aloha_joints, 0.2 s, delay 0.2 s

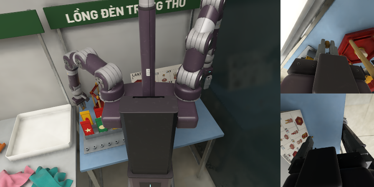R joints 32 15 13 141 0 11 36, 260 -310 379, 0 0 -100, -93 -38 0, 94. L joints 50 77 25 63 0 16 -2, 324 508 80, 0 0 -100, 75 -66 0, 16. Torso joints 961. Base. Camera -637 -10 1140, 72 6 -69, 4 -100 -5
[0.880, 1.341, 0.428, 1.092, 0.004, 0.274, -0.031, 0.17, 0.550, 0.267, 0.224, 2.457, 0.007, 0.193, 0.625, 1.00, 0.961, 0.000, 0.000, 0.000]

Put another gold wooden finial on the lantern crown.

[0.833, 1.026, 0.469, 1.324, -0.006, 0.330, -0.063, 0.00, 0.551, 0.267, 0.224, 2.457, 0.010, 0.194, 0.621, 1.00, 0.961, 0.000, 0.000, 0.000]
